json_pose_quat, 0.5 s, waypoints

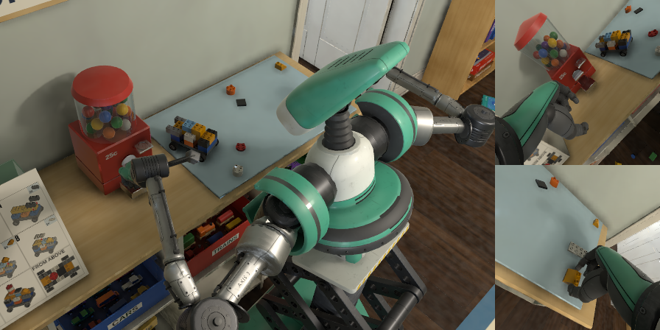R 336 -463 30, 0 0 -100, 100 -7 0, 19, tips 15 23 124, 15 71 125, 7 43 74, -10 40 66, -21 40 59. L 393 334 178, 0 -1 -100, -93 38 0, 29, tips 15 -17 124, 15 -77 125, 6 -44 74, -10 -41 66, -22 -39 60. Base. Camera -280 829 1140, 42 -55 -72, -75 -66 6
{"right": {"position": [0.336, -0.463, 0.030], "rotation": [0.000, -0.730, -0.683, -0.001], "gripper": 0.019, "thumb": [0.015, 0.023, 0.124], "index": [0.015, 0.071, 0.125], "middle": [0.007, 0.043, 0.074], "ring": [-0.010, 0.040, 0.066], "little": [-0.021, 0.040, 0.059]}, "left": {"position": [0.393, 0.334, 0.178], "rotation": [0.001, 0.557, -0.830, 0.003], "gripper": 0.029, "thumb": [0.015, -0.017, 0.124], "index": [0.015, -0.077, 0.125], "middle": [0.006, -0.044, 0.074], "ring": [-0.010, -0.041, 0.066], "little": [-0.022, -0.039, 0.060]}, "base": [0.000, 0.000, 0.000]}

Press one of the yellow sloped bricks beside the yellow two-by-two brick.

{"right": {"position": [0.336, -0.462, 0.051], "rotation": [0.001, -0.729, -0.684, -0.001], "gripper": 0.001, "thumb": [0.016, 0.030, 0.123], "index": [0.016, 0.065, 0.124], "ring": [-0.010, 0.040, 0.065], "little": [-0.022, 0.040, 0.059]}, "left": {"position": [0.394, 0.334, 0.178], "middle": [0.007, -0.043, 0.074], "little": [-0.021, -0.040, 0.059]}}
